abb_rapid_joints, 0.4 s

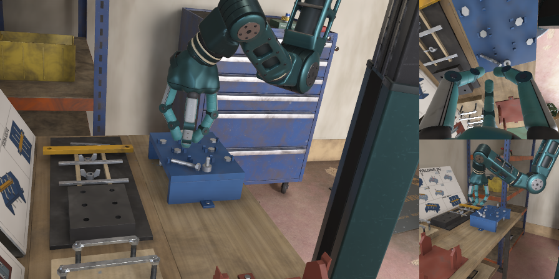R joints -60 11 113 -42 -109 -119, 314 274 130, 1 2 -100, -94 34 0, 20, tips 0 -19 153, 16 9 152, -16 9 152. Torso joints 737. Base. Camera 213 987 442, 7 -91 -40, -98 -14 13
MoveAbsJ [-60.5,11.2,112.6,-41.9,-109.1,-118.6], vmax, fine, tool0;
g_MoveTo 20.2;
Set_thumb [0.0,-18.7,152.6];
Set_index [15.8,9.1,152.2];
Set_middle [-15.8,9.1,152.2];
Set_torso [737.5];
Set_base [0.0,0.0,0.0];

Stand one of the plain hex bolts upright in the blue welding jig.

MoveAbsJ [-62.3,10.9,113.2,-43.4,-111.8,-117.7], vmax, fine, tool0;
g_MoveTo 20.1;
Set_index [15.9,9.6,152.3];
Set_middle [-16.2,9.2,152.3];
